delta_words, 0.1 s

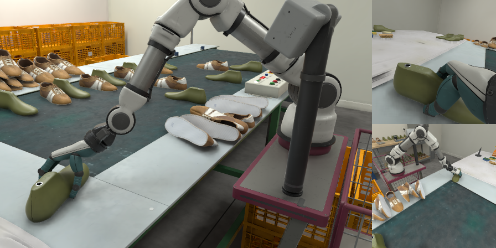R -305 458 696, -17 88 -44, -98 -12 15, 63, tips 15 7 124, 21 83 125, 4 86 125, -13 88 122. Camera 477, 1 36 93, 100 -4 0

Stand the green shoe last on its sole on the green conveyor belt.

R right 0 tipaway 0 close 18t503543490i499477497m500488498r500494499
